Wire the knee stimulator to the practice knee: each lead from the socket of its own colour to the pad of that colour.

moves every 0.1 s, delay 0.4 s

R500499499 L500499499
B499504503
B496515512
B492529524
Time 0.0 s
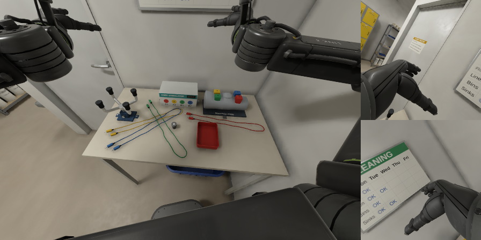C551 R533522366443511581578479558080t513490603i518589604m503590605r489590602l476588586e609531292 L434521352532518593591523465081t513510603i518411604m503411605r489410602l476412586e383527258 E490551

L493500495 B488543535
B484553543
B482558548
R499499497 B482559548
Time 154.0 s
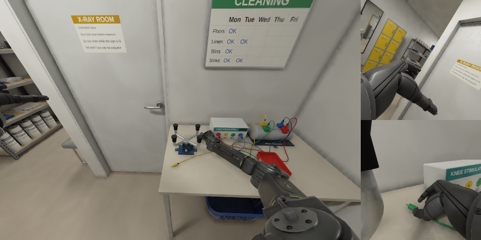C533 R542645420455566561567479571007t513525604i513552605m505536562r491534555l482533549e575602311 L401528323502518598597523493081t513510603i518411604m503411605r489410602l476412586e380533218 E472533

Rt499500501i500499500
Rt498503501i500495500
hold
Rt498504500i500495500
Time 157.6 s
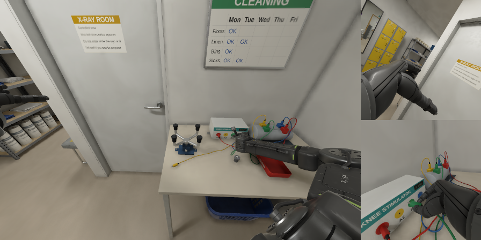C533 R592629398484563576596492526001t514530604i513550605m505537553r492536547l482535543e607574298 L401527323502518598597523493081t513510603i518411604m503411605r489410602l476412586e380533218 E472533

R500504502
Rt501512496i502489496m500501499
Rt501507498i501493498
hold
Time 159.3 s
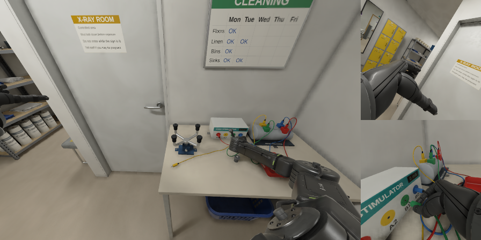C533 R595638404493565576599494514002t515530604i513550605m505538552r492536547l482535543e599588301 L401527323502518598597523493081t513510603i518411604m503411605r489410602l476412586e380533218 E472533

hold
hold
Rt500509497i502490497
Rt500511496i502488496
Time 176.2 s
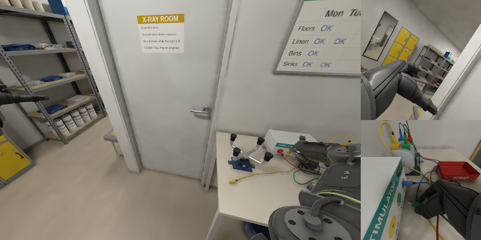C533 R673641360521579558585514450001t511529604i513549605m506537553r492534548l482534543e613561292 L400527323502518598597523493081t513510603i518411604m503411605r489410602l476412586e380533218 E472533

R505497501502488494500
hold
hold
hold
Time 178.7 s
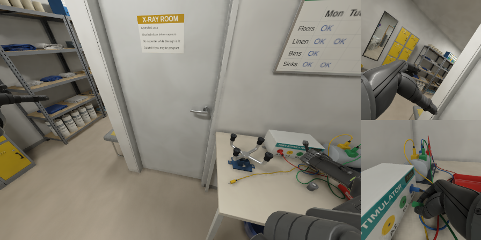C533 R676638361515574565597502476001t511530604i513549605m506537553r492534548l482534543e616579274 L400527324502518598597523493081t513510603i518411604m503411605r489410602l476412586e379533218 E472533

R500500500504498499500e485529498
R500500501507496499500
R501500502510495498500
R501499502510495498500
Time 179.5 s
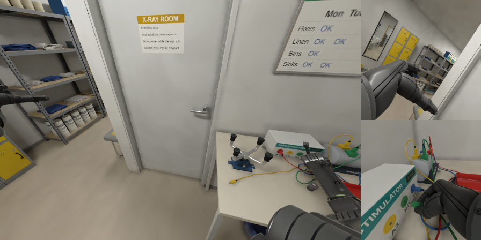C533 R676639362513570570598503480001t511530604i513549605m506538552r491535547l482535543e609597270 L400528324502518598597523493081t513510603i518411604m503411605r489410602l476412586e380533218 E472533

hold
hold
R500499498503499499500
R500499498505498499500
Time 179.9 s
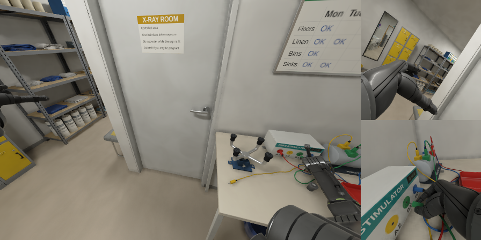C533 R676639362511566574598502483001t511530604i513549605m506538552r491535547l482535543e609598270 L400528324502518598597523493081t513510603i518411604m503411605r489410602l476412586e380533218 E472533

R500499501505498499500
R501499504
R501499506
R501499507
R501499506
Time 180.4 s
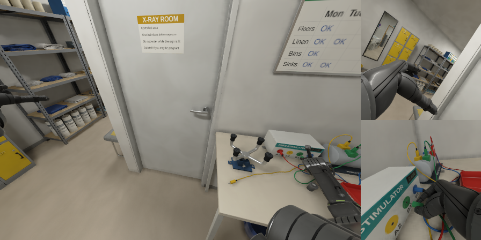C533 R676639362511563577599502484001t511530604i513549605m506538552r491535547l482535543e609599269 L400528324502518598597523493081t513510603i518411604m503411605r489410602l476412586e380533218 E472533

R500499505
R500499505
R500499506
hold
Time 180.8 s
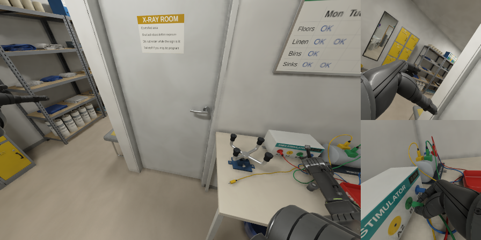C533 R676639364511562578599502485001t511530604i513549605m506538552r491535547l482535543e608598272 L400528324502518598597523493081t513510603i518411604m503411605r489410602l476412586e380533218 E472533

hold
hold
hold
R499499503501500500500t508523491i505477489r500501500
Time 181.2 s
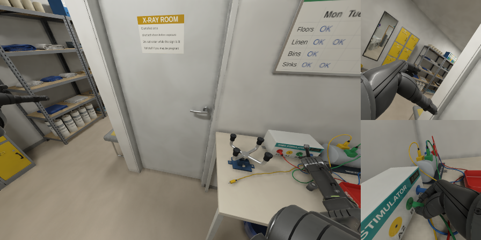C533 R677639366511562577599502484001t509530604i513549605m506538552r491535547l482535543e608598274 L400528324502518598597523493081t513510603i518411604m503411605r489410602l476412586e380533219 E472533

R499499504502500499500t508524490i505476488
R499500505
R499500507
R499500507501500500500
R499500505
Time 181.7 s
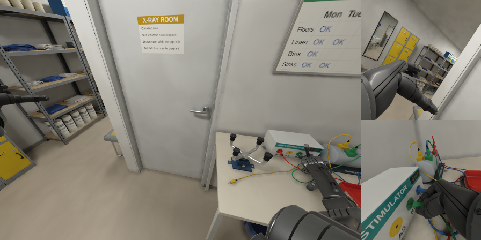C533 R677639366511562578599502484001t509530604i513549605m506538552r491536547l482535543e608598274 L400528324502518598597523493081t513510603i518411604m503411605r489410602l476412586e380533219 E472533

hold
hold
R501503503508494498500
R503506502515488497500
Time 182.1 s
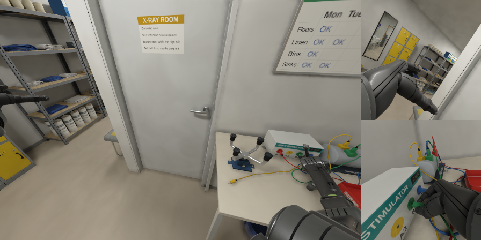C533 R677639367512561578599502484001t510530604i513549605m506538552r491536547l482535543e607599275 L400528324502518598597523493081t513510603i518411604m503411605r489410602l476412586e380533219 E472533

R503506503515488497500
R503505505
R502504508505496499500
R501503509
Ri504478490
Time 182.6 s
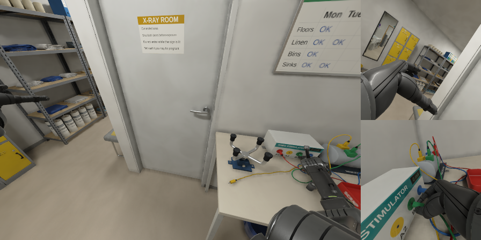C533 R677639367508554584599501490001t510529604i513549605m506538552r491536547l482535543e607600274 L400528324502518598597523493081t513510603i518411604m503411605r489410602l476412586e380533219 E472533

hold
hold
hold
R499499508494503501500
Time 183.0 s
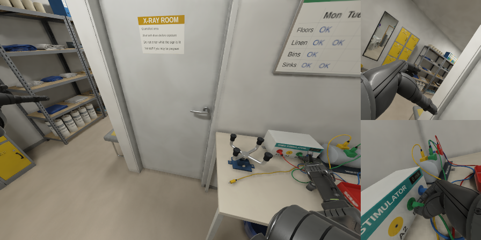C533 R678640367504549587600500495002t512528604i514547604m506538552r491536547l482535543e607599276 L400528324502518598597523493081t513510603i518411604m503411605r489410602l476412586e380533220 E472533

R498498509488506502500
R498497509488506502500
Rt505526489i504478489
R499500508
R499500507499500501500
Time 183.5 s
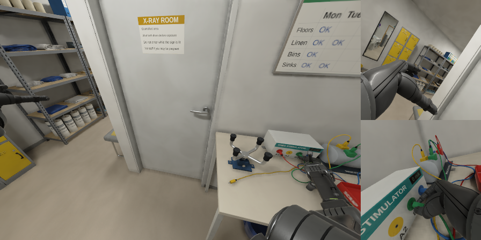C533 R678640367505551586600501493002t511528604i514547605m506538552r491536547l482535543e608599276 L400528324502518598597523493081t513510603i518411604m503411605r489410602l476412586e380533220 E472533

hold
hold
hold
hold
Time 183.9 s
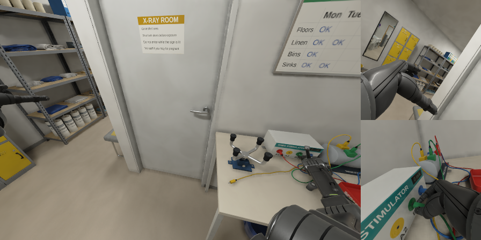C533 R678639368508559580599501489002t509529604i513548605m506538552r491536547l482535543e608598276 L400528324502518598597523493081t513510603i518411604m503411605r489410602l476412586e380533220 E472533

R498501501t507524490i504479490
R498500495t507523491i504480491
R497500490t507522491
R498499487i504481491
R498498488t503521492
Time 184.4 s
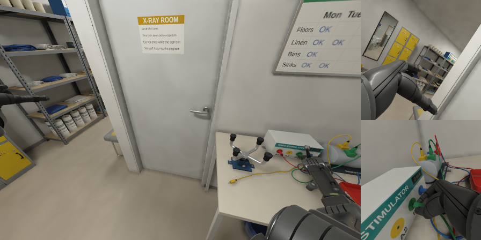C533 R678639368508559580599502489002t509529604i513548605m506538552r491536547l482535543e608597276 L400528324502518598597523493081t513510603i518411604m503411605r489410602l476412586e380533220 E472533

Rt500520492i504481491
hold
hold
Rt501519493
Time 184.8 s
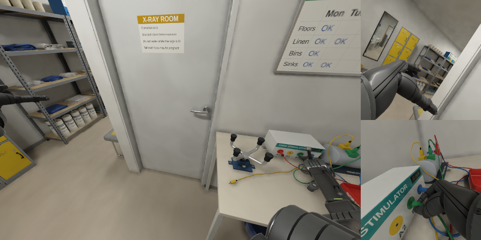C533 R677639364508559580599502489002t514529604i513549605m506538552r491536547l482535543e608598270 L400528324502518598597523493081t513510603i518411604m503411605r489410602l476412586e379533218 E472533

hold
hold
R499499498498501500500
R499499498496502501500e503495502
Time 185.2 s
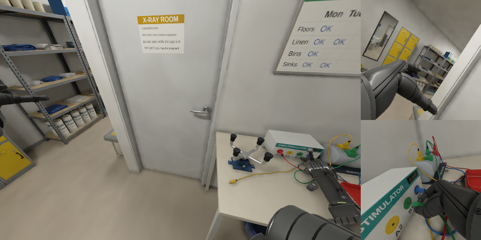C533 R677639363508559581599502489002t511529604i513549605m506538552r491536547l482535543e609599270 L400528324502518598597523493081t513510603i518411604m503411605r489410602l476412586e380533219 E472533

R499499499494504501500
R499499500494504501500
hold
hold
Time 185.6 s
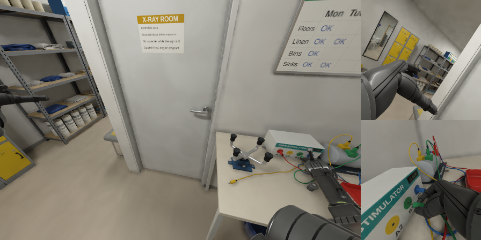C533 R677639363508560580599502488002t510529604i513548605m506538552r491536547l482535543e609598269 L400528324502518598597523493081t513510603i518411604m503411605r489410602l476412586e380533218 E472533

hold
hold
hold
hold
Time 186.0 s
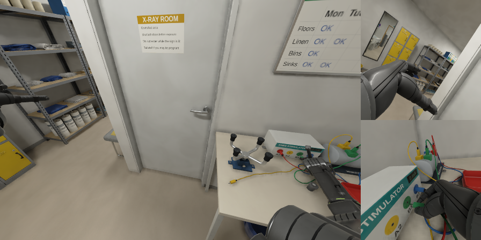C533 R677639363510564576599502485002t510529604i513548605m506538552r491536547l482535543e609597271 L400528324502518598597523493081t513510603i518411604m503411605r489410602l476412586e380533218 E472533

R499497499503504500500
R498496499505507499500
R498496501505507499500
R500498504
R500499506
R501499507
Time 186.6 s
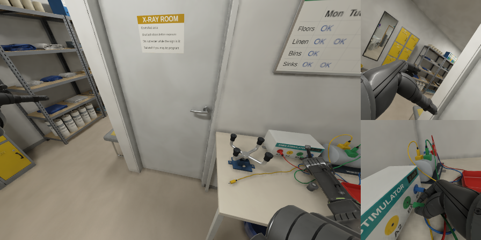C533 R677639363512564576599502483002t510529604i513548605m506538552r491536547l482535543e608598271 L400527324502518598597523493081t513510603i518411604m503411605r489410602l476412586e379533218 E472533

hold
R500499502
hold
hold
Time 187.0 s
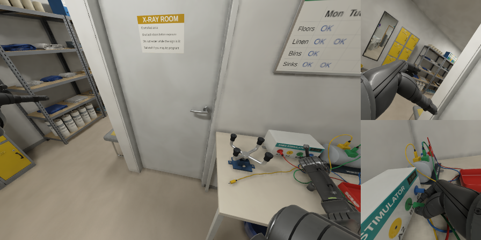C533 R677639365516561578598502478002t510529604i513548605m506538552r491536547l482535543e607600273 L400528324502518598597523493081t513510603i518411604m503411605r489410602l476412586e380533218 E472533

hold
Rt506519493i503482492
R499499500501500500500t507523490i505478489
R499500500502501500500t507524490i504476488
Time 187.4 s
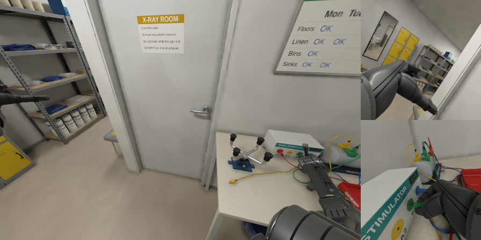C533 R677639366516561578598502478002t509529604i513548605m506538552r491536547l482535543e607600274 L400527324502518598597523493081t513510603i518411604m503411605r489410602l476412586e380533219 E472533

R499500502t506524489i502477488
R499500504502501500500t506525489
R500500506
R500500507
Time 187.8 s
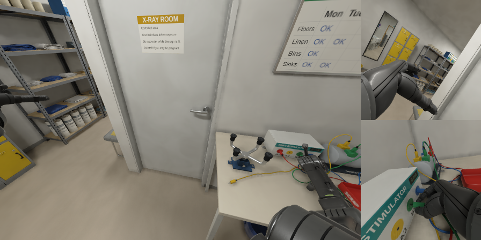C533 R677639366516561578597502478001t509529604i514548605m506538552r491536547l482535543e607600274 L400527324502518598597523493081t513510603i518411604m503411605r489410602l476412586e379533219 E472533

R500500507
hold
hold
R499500505
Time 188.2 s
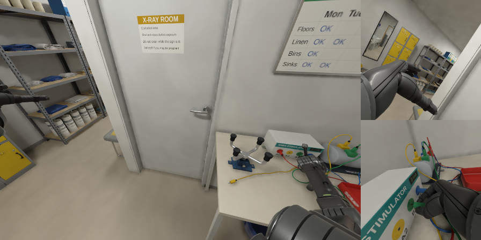C533 R677639366517559579597503477001t508530604i514548605m506538552r491536547l482535543e606600276 L400527324502518598597523493081t513510603i518411604m503411605r489410602l476412586e380533219 E472533

hold
hold
R499500501t507521491i503479490m500500501l500500501
R498500499t506511496i501489495m500498503r500498502l500500502
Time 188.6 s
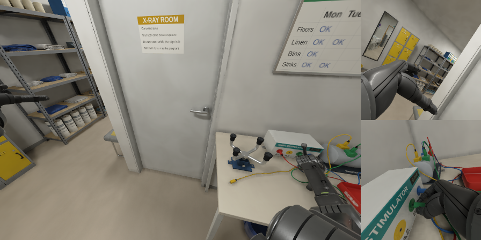C533 R677639367517559579597503476001t507530604i514549605m506538552r491536547l482535543e606600277 L400527324502518598597523493081t513510603i518411604m503411605r489410602l476412586e380533219 E472533

Rt505499500i499501499m500499505r500499504l501498505
R498500498499500500500t505494501i499505500m500499505r500499505l501498506
R499500495493500501500t504494501i499505501m500500504
R499500490486499502500t502495501i499504501l500499503
R498500487481499503500t501498500i500502500m500500502r500500502l500500502
R498500486478498503500i500499500
